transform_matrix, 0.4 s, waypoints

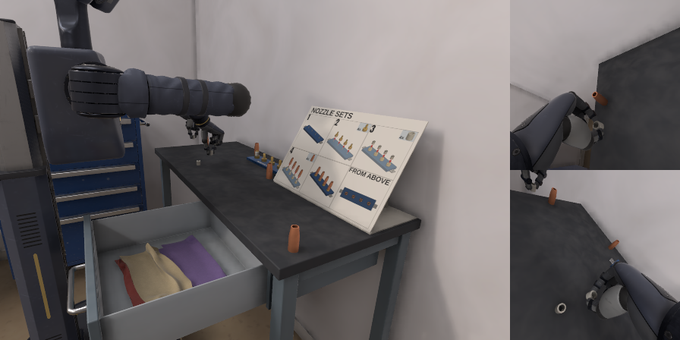R 489 148 859, 0 0 -100, 93 37 0, 3, tips 15 34 124, 16 60 125, 7 44 65, -10 41 57, -22 40 52. L 545 492 860, 0 0 -100, -91 -41 0, 3, tips 15 -33 124, 16 -60 125, 7 -44 65, -10 -40 58, -21 -40 53. Base. Camera 4 -938 1147, 52 80 -30, 84 -54 3
right matrix: -0.365 0.931 0.002 0.489 0.931 0.365 -0.001 0.148 -0.002 0.002 -1.000 0.859; gripper: 0.003; thumb: 0.015 0.034 0.124; index: 0.016 0.060 0.125; middle: 0.007 0.044 0.065; ring: -0.010 0.041 0.057; little: -0.022 0.040 0.052
left matrix: 0.412 -0.911 0.001 0.545 -0.911 -0.412 -0.004 0.492 0.004 0.001 -1.000 0.860; gripper: 0.003; thumb: 0.015 -0.033 0.124; index: 0.016 -0.060 0.125; middle: 0.007 -0.044 0.065; ring: -0.010 -0.040 0.058; little: -0.021 -0.040 0.053
base: 0.000 0.000 0.000

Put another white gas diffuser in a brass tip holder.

right matrix: -0.293 0.956 0.002 0.500 0.956 0.293 -0.002 0.080 -0.003 0.001 -1.000 0.876; gripper: 0.000; thumb: 0.016 0.046 0.120; index: 0.018 0.049 0.122; middle: 0.007 0.044 0.063; ring: -0.010 0.042 0.057; little: -0.022 0.041 0.051
left matrix: 0.312 -0.950 -0.002 0.566 -0.950 -0.312 0.001 0.421 -0.002 0.002 -1.000 0.880; gripper: 0.000; thumb: 0.016 -0.044 0.121; index: 0.017 -0.049 0.121; middle: 0.007 -0.044 0.063; ring: -0.011 -0.041 0.056; little: -0.021 -0.041 0.051
